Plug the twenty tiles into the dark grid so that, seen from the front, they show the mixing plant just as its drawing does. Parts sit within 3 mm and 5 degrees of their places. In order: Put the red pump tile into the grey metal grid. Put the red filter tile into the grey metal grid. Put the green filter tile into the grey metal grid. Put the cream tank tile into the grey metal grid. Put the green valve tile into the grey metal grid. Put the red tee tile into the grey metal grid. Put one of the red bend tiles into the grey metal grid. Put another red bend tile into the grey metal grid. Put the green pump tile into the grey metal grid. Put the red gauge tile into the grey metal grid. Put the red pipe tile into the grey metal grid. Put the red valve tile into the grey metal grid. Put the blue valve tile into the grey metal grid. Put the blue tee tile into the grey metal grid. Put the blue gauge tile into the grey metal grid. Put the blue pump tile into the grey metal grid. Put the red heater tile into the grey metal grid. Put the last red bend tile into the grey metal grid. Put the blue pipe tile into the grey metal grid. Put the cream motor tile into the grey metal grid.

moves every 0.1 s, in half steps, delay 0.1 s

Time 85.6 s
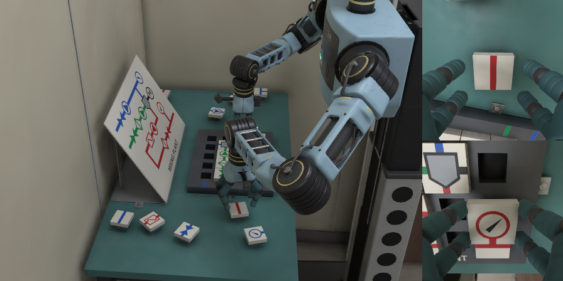C534 R531740623500600500507500600042t519471630i519530631m481529631r481471631e583684679 L525740536500600500401500483054t519536631i519466631m481465631r481535631e553672466

hold
L501508502
R503502501 L500520504499500503500
R503510501 L500528504
R503520501 L502532503
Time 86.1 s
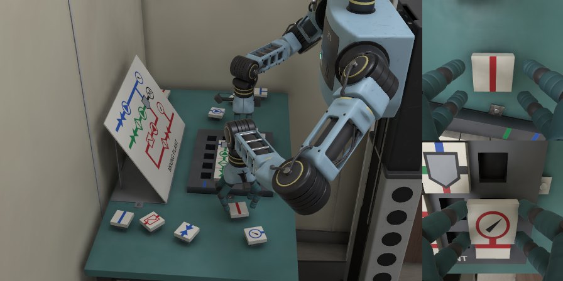C534 R531741623500600500507500600042t519471630i519530631m481529631r481471631e584684679 L525743536500600500401500483054t519536631i519466631m481465631r481535631e553673466

R502528499 L503528501
R502532499 L502522499500500500500
R502522499
hold
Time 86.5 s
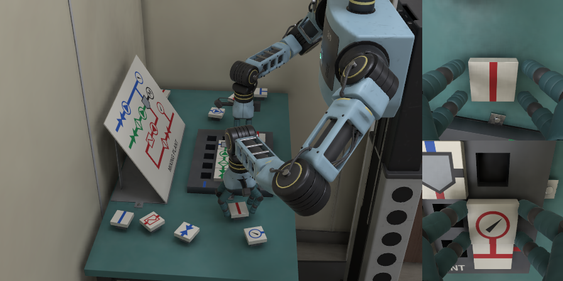C534 R531745622500600500507500600042t519471630i519530631m481529631r481471631e584685678 L525747536500600500401500483054t519536631i519466631m481465631r481535631e553674467

hold
R503500501
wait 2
Rt500508499i500487497m500487497r500513497 L503500501t500495499i500505500m500505500r500495500
R502498499t500499500i500499500m500499500r500499500 L503498501
